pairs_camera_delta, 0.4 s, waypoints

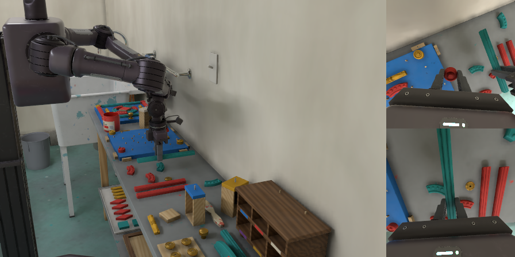R -138 112 1575, 0 94 34, 36 32 -88, 21. L -124 5 1726, 29 94 16, -16 21 -96, 30. Base. Camera 719, 0 -94 -34

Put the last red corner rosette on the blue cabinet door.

R: position x=+0 y=+0 z=+1 grip=-21 | L: position x=+0 y=+0 z=+1 grip=-30 | base forward=+0 left=+107 turn_left=-0.1
